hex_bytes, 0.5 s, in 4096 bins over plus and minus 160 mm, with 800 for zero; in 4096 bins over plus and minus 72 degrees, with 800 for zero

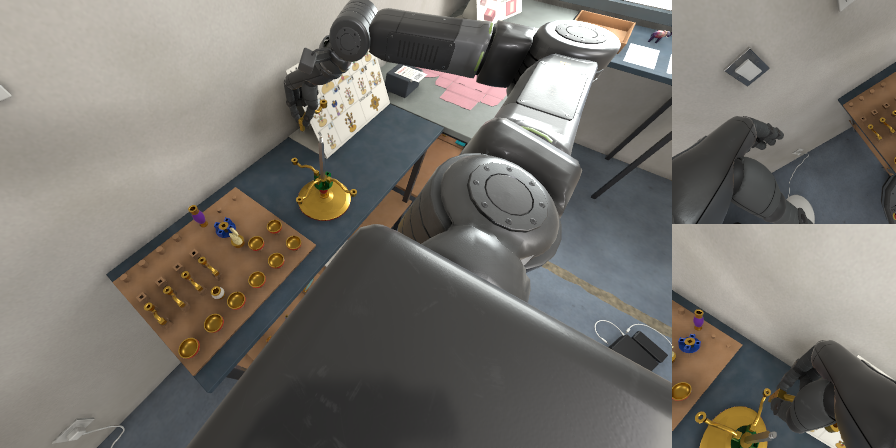R -77 396 541, -8 99 -10, -81 0 59, 0, tips 15 37 124, 16 58 125, 6 44 63, -10 43 56, -22 41 51. L -510 159 -8, 21 97 -15, 79 -26 -56, 96, tips 15 12 123, 21 -106 124, 4 -106 125, -13 -107 122, -28 -104 102. Base. Head -55 57. Camera 701, 0 84 54, 100 0 0

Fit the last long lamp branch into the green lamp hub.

8018007FB8097FD802FFF8008008008008008008008008008008008008008008007F67FE8028008008000008008008008008008008008008008008008008008008007FA7F17E6800800
